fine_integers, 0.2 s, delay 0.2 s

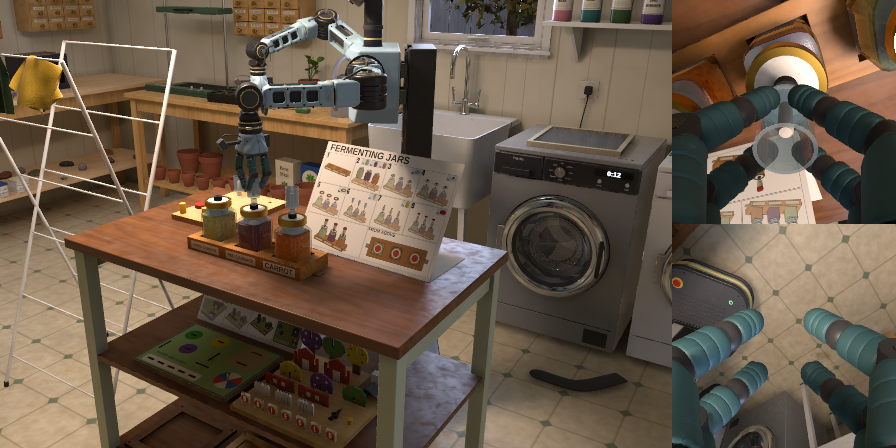R 474 -251 231, 0 0 -100, 39 -92 0, 22, tips 19 -19 131, 19 19 131, -19 19 131, -19 -19 131. L 340 611 200, -1 1 -100, 61 -79 -2, 4, tips 20 10 129, 19 -10 129, -19 -11 129, -19 13 130. Base. Camera 25 2218 678, 6 -94 -34, -100 -7 1
47440,-25120,23064,30796,6204,-33,2200,1861,-1909,13111,1857,1911,13119,-1857,1866,13057,-1857,-1860,13075,33993,61054,20030,-29591,-10044,100,356,1963,973,12874,1857,-1004,12882,-1857,-1122,12926,-1857,1287,12965,0,0,0

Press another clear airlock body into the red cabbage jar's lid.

47412,-25203,23061,30798,6204,-33,2214,1861,-1986,13088,1857,1938,13084,-1857,1876,13052,-1857,-1868,13070,34012,61010,18781,-29593,-10046,107,0,1863,-408,12174,1857,1287,11529,-1857,1329,11519,-1857,-1268,11506,2,0,0
